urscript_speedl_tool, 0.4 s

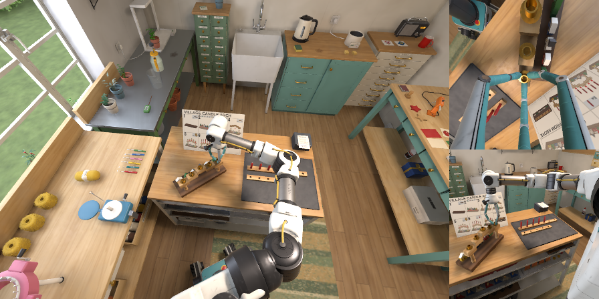R -36 1007 596, -3 99 -11, -17 10 98, 14, tips 0 -13 199, 12 7 199, -12 7 198. Base. Camera 1175, 0 83 56, 100 -1 0

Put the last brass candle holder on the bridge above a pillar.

speedl(in_tool([0.001, 0.001, 0.013, 0.00, 0.00, 0.00]), a=5)
rq_move(255)
set_thumb([0.000, 0.000, 0.000])
set_index([0.000, 0.000, 0.000])
set_middle([0.000, 0.000, 0.000])
set_base([0.000, 0.000, 0.000])
